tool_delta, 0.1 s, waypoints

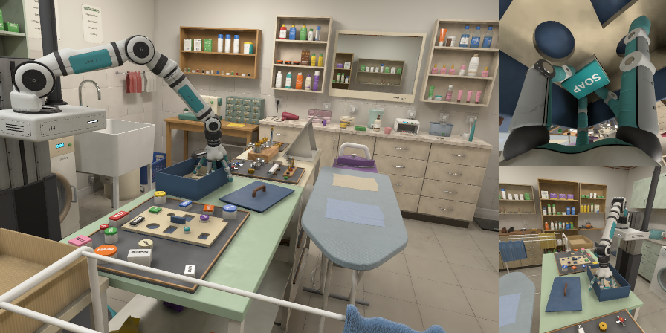R -126 473 1531, 8 97 24, 38 -26 89, 46, tips 0 -33 147, 96 -32 142, 18 24 146, -18 24 146, -89 -29 145. Base. Camera 519, 2 27 96, 100 -7 0

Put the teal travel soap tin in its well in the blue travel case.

R500500500500500501486t500499500i501500500m500499500r500499500l500500500 B500500500
